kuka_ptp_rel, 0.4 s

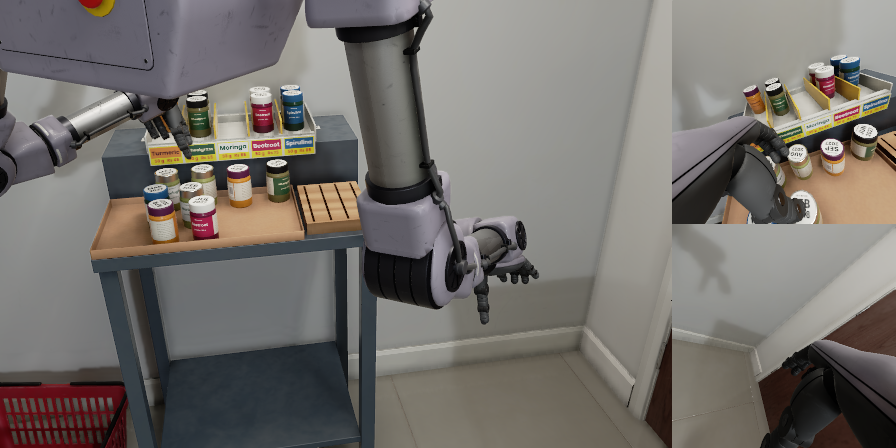R joints 3 6 72 164 28 -166, 513 -245 741, 18 -21 -96, 98 -6 20, 96, tips 15 -12 123, 26 105 124, 5 106 125, -16 106 122, -40 102 103. L joints -16 23 121 -2 -71 67, 413 391 955, 22 -20 -95, -67 -74 0, 56, tips 15 -11 125, 24 -83 126, 5 -82 125, -11 -40 66, -27 -38 59. Torso joints 560. Base. Camera -425 -476 1365, 76 46 -45, 51 -86 -2

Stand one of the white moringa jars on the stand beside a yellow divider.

L: PTP_REL {A1 -2.24, A2 -9.31, A3 -7.23, A4 -13.96, A5 8.36, A6 14.29}
L: GRIP(57.0)
